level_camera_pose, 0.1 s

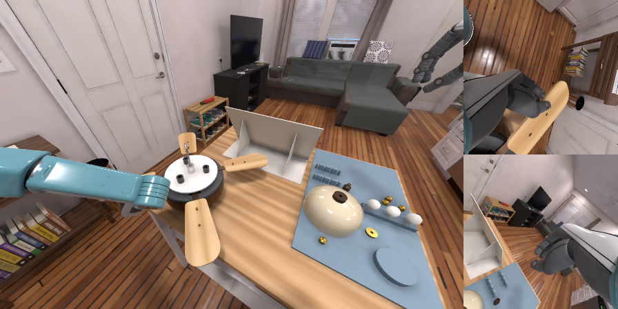R 392 80 334, 1 94 34, 5 -34 94, 14, tips 15 32 125, 21 61 125, 4 62 125. L -348 412 315, -67 16 73, 23 -88 41, 0, tips 20 -40 123, 21 -58 125, 4 -49 118. Base. Head 0 39. Camera 544, 0 63 78, 100 0 0
R598520333501594534505466594014t500500500i500500500m500500500 L413603329433516573523412541000t500500500i500500500m500500500 B500500500 E500500

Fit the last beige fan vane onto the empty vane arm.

L413603328433516573523412540000t497485494i501507498m500504498
